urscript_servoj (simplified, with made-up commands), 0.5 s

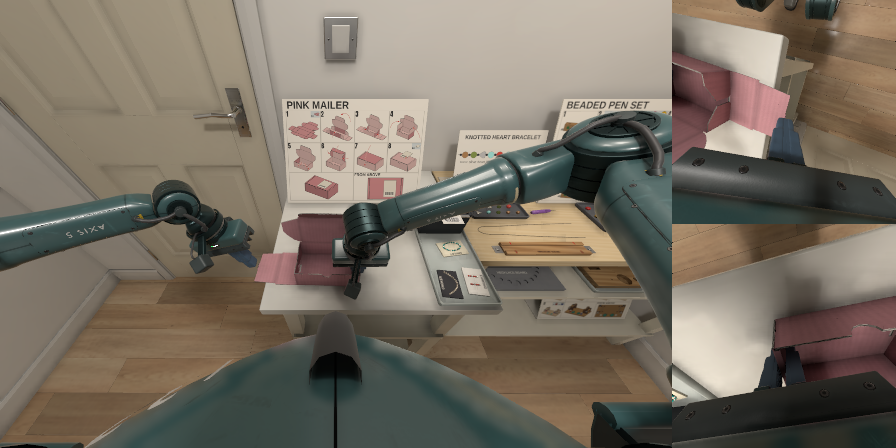R joints 95 20 -116 113 -111 69 -81, 408 -52 17, 26 -3 -97, 1 100 -3, 7. L joints 74 62 -89 115 -94 64 -130, 415 202 34, 7 -32 -95, 2 95 -32, 0. Torso joints 348. Base. Head 0 46. Camera 109 0 477, 70 0 -72, 0 -100 0
right: servoj([1.6629, 0.3524, -2.0220, 1.9672, -1.9326, 1.2110, -1.4174])
right: rq_move(240)
left: servoj([1.2973, 1.0832, -1.5514, 1.9988, -1.6354, 1.1203, -2.2624])
left: rq_move(255)
set_torso([0.348])
set_base([0.000, 0.000, 0.0000])
set_head([-0.0015, 0.8021])

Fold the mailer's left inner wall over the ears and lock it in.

right: servoj([1.6539, 0.3455, -2.0307, 1.9567, -1.9332, 1.2093, -1.4255])
right: rq_move(241)
left: servoj([1.2949, 1.0454, -1.6174, 1.9348, -1.6748, 1.1457, -2.2833])
set_base([0.000, 0.000, 0.0002])
